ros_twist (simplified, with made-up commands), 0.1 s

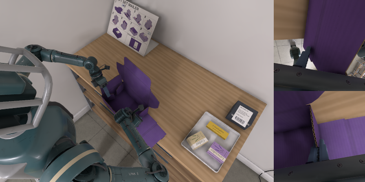R 437 -117 870, 53 -6 -85, -10 -99 0, 3. L 400 117 933, -8 -47 -88, -10 -87 48, 46. Base. Camera 126 -406 1811, 39 38 -84, 68 -74 -2

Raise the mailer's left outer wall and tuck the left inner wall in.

right_twist: {linear: {x: 0.000, y: 0.000, z: 0.000}, angular: {x: 0.00, y: 0.00, z: 0.00}}
right_gripper: {position: 0.001}
left_twist: {linear: {x: 0.001, y: 0.002, z: -0.010}, angular: {x: 0.13, y: 0.06, z: -0.02}}
left_gripper: {position: 0.041}
cmd_vel: {linear: {x: 0.000, y: 0.000}, angular: {z: 0.00}}
